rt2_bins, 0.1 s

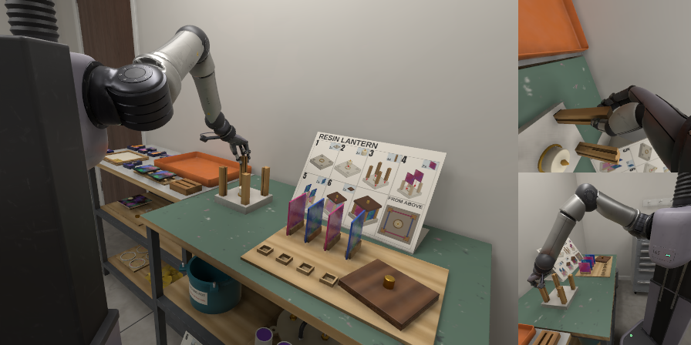R 577 -351 140, -14 -30 -94, 82 -57 7, 17, tips 14 28 105, 18 58 108, 3 57 107, -9 34 56. Base. Camera -489 -350 438, 95 -6 -31, -5 -100 4

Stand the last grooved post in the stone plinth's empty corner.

0 128 128 128 128 128 128 248 128 128 128 128 128 128 128 128 128 128 128 128 128 128 128
